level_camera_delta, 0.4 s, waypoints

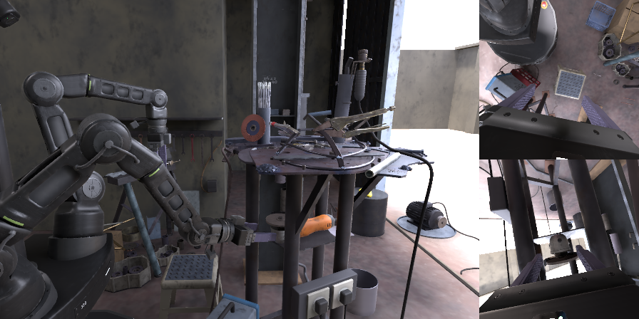R 74 441 893, 75 31 58, -61 0 79, 79. L -299 283 1084, 0 100 0, -3 0 100, 110. Camera 1059, 0 22 98, 100 0 0

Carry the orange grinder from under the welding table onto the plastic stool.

R567528552500512500500 L500500500500500500500
